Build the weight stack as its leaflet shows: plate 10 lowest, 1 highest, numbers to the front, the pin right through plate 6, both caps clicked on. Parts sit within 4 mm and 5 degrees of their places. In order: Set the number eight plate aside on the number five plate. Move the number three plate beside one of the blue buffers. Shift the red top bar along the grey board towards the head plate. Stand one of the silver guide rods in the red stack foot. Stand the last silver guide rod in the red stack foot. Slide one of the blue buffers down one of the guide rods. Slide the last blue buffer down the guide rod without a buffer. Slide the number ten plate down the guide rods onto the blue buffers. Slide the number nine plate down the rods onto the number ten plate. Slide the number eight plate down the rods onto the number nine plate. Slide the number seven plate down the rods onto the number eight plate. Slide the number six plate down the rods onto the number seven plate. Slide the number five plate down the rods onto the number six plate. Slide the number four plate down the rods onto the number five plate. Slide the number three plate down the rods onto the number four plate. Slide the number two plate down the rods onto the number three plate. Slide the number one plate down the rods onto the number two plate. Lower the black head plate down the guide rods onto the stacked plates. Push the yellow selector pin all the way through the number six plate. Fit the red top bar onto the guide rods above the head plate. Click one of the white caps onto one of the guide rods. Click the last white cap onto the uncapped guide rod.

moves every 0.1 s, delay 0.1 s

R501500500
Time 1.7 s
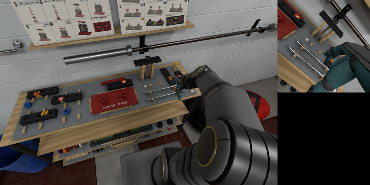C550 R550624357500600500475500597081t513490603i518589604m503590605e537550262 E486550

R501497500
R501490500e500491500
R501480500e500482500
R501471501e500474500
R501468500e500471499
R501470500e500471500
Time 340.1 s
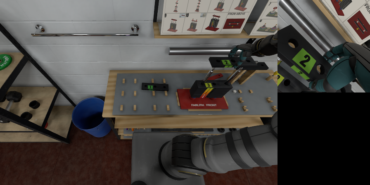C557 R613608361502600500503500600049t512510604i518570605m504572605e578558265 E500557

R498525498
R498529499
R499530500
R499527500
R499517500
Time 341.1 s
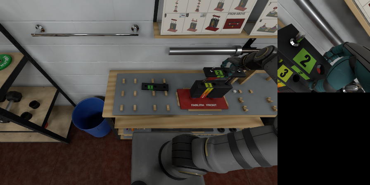C557 R613624360503600500504500600049t512510604i518570605m504572605e581560265 E500557

R498497499
R499504499t505542485m499482495
R499513500
R499525500500500499500
R499534501
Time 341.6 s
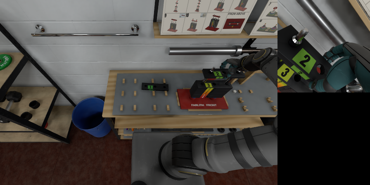C557 R613626361503600500504500600049t512510604i518570605m503572605e581560265 E500557

R499537500500500498500
R499536501
R499530500
R498523500
R498516500
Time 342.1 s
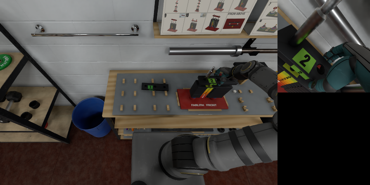C557 R614643361504600500504500600048t513510605i518570605m503572605e585564268 E500557

R499512500500501499500
R499506499
hold
hold
hold
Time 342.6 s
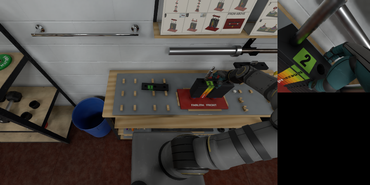C557 R614648361505600499504500600048t513510605i518570605m503572605e587565270 E500557

hold
hold
hold
R499496500
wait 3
R500498499t501523496i500486499m500491499
Rt500501500i500500501m500499500
Rt500499500i500501500m500501500
R499499499t500499500i500501500m500502500
Rt500499500i500501500m500502500
Rt500499500i500502500m500502500
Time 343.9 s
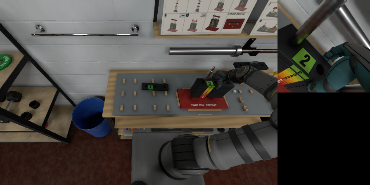C557 R614648361505600500504500600054t513507605i518572606m503574605e587565270 E500557

Rt500491499i500508500m500508500
Rt500490499i500512499m500510500
Rt500493500i500508500m500507500
Rt500498500i500502500m500501500
Ri500497500m501497500
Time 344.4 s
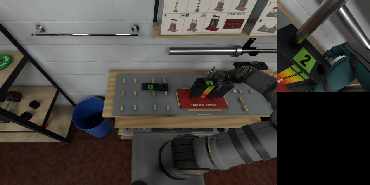C557 R614648361505600499504500600073t513498604i518584605m503583605e587565270 E500557

Ri500496500
hold
Rm500499500
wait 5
R500500501
hold
hold
R499499500
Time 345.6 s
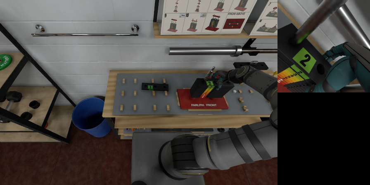C557 R614648362505600499504500600069t513499604i518579606m504580605e587565271 E500557

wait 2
R499490498
R499482496
R499477489
R499478481
R499483470e491491470
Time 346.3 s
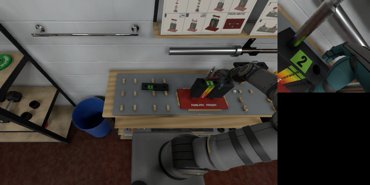C557 R614643360505600499504500600069t513499604i518579606m504580605e586564269 E500557

R499487462
R495491460
R490494463
R480495469499499500500
R470496476498498500500
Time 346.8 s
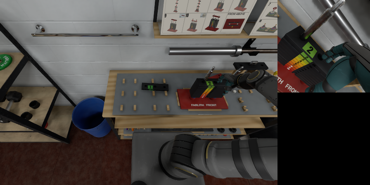C557 R612639346505600500504500600069t513499604i518579606m504580605e581560257 E500557

R459497483496498500500
R451499491495497500500
R448502501493497500500
R448505511493496499500
R447509524492496498500
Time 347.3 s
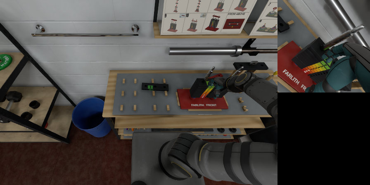C557 R596638342506600495501505600069t513499604i518579606m504580605e570554253 E500557

R448512534492495495500
R451513540494496493500e476492550
R456513542496497490500e482497547
R460514542499499489500e489502543
R459517543501500488500e493506544
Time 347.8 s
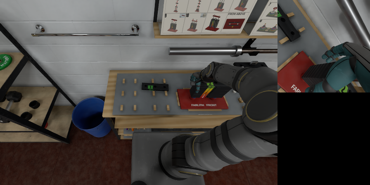C557 R578643354514598486497515599069t513499604i518579606m504580605e561550269 E500557

R457522544504500488500e493509547
R452528543506502489500e489512550
R449533540508503490500e486516552
R445538533509504493500e485520552
R444541527510504496500e487523550
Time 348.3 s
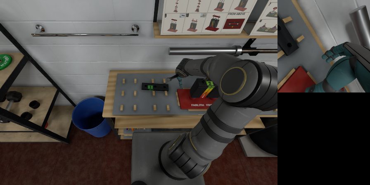C557 R562653370528595489502511599069t513499604i518579606m504580605e558553287 E500557

R446541519509504499500e490525545
R451539513508503500500
R459533507
R469526504
R480517502
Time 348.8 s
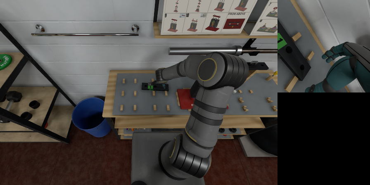C557 R543668377530595497507501600069t513499604i518579606m504580605e554563305 E500557

hold
hold
hold
hold
R497506505501500503500
R494513511501500507500
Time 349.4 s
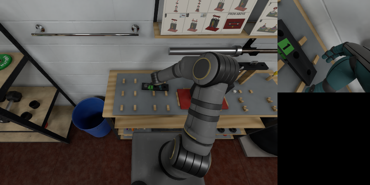C557 R539672378530595498507500600069t513499604i518579606m504580605e553566309 E500557

R492523518501500512500
R491529522501500515500
R492533522502500517500
R492535519502500518500
R494534513502500516500
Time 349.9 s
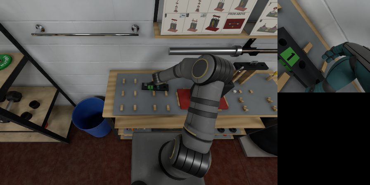C557 R536680384516599499507500600069t513499604i518579606m504580605e556573315 E500557

R497532508502500513500
R498527504
R500522501
R499514500
hold
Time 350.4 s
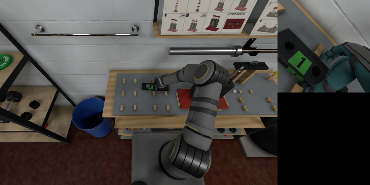C557 R534692388500600501507499600069t513499604i518579606m504580605e563585320 E500557

hold
hold
hold
Rt500505500i500498500m500497500
Rt500510500i500493500m500492500
Rt500514500i500489500m500488500
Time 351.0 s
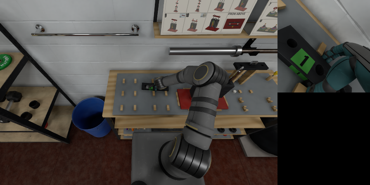C557 R534694388500600501507499600065t513501604i518578606m504579605e564587320 E500557

Rt500513500i500489500m500488500
Rt500500501i500489500m500488500
Rt500508500i500497500m500499500
Rt501526497i500489499m500494499
R500500499t503542489i499480495m500491497
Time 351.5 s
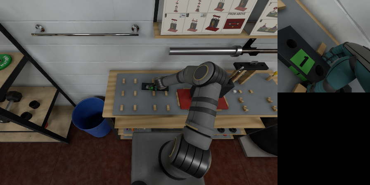C557 R534694388500600501507499600052t513505605i518568606m504569606e564587320 E500557

Rt503545486i499475494m500487496
Ri499474493m500484496
Rt503543486i500473493
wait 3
R500495500
R500490500
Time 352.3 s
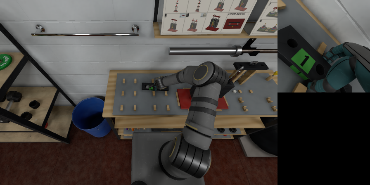C557 R534694388500600501507499600049t514508605i518568605m504570605e563587320 E500557

R500484500
R501476500
R504467498
R509456497
R518448496
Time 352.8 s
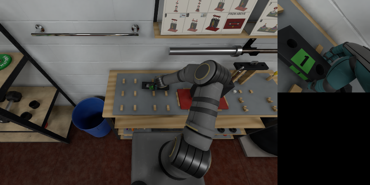C557 R535690387500600501507499600049t513508605i518568605m504570605e563583318 E500557

R526442495
R534438493499500499500
R539435493
R541434493500500498500
R542434493
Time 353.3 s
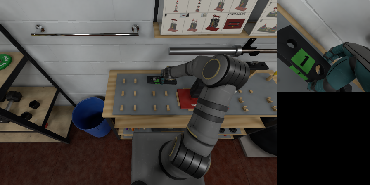C557 R545670386501600500507500600049t513508605i518568605m504570605e560566306 E500557

R544435492500500498500
R545436491
R546436491499498499500
R546436491e532498461
R547437491500498500500e531501464
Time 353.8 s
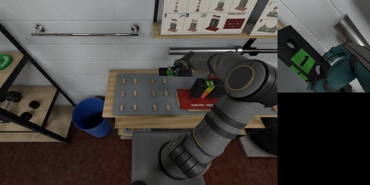C557 R562646383503600500507500600049t513508605i518568605m504570605e567558290 E500557

R549437491500498500500e529504467
R551438489501498501500t502543485e526506470
R552440487501497502500
R554443484501497502500
R555446481501497502500
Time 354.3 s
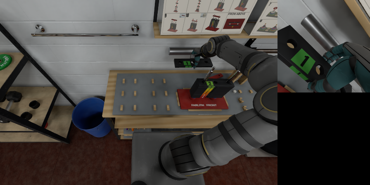C557 R581624380503600499504500600049t513508605i518568605m504570605e578559277 E500557

R556450477501498502500
R556454473501498502500
R553460472501498502500
R548466472
R539475476
